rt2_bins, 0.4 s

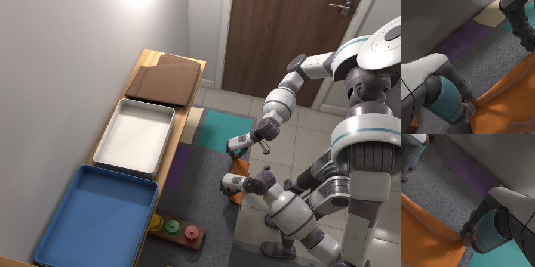R 409 -32 52, 3 0 -100, 98 17 3, 0, tips 19 50 153, 30 60 154, 6 59 154. L 398 158 52, 3 0 -100, -99 17 -3, 0, tips 21 -43 153, 30 -61 154, 6 -57 153. Base. Camera 420 898 1522, 10 -57 -82, -97 -23 4

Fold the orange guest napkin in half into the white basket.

0 161 128 128 128 125 125 255 128 128 128 128 128 128 128 128 128 159 128 127 128 125 131 255 128 128 128 128 128 128 128 128 128 128 128 128
